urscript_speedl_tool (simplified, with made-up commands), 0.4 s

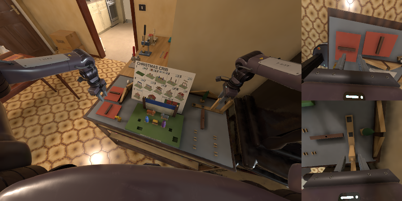R 468 528 417, 0 100 0, 33 0 94, 38. L -322 531 437, 0 100 0, 24 0 97, 36. Base. Head 4 52. Camera 674, 0 79 61, 100 0 0

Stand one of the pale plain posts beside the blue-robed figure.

right: speedl(in_tool([-0.001, 0.001, 0.090, 0.00, 0.00, 0.00]), a=5)
right: rq_move(167)
left: speedl(in_tool([-0.001, 0.001, 0.000, 0.00, 0.00, 0.00]), a=5)
left: rq_move(171)
set_base([0.000, 0.000, 0.000])
set_head([0.00, 0.00])
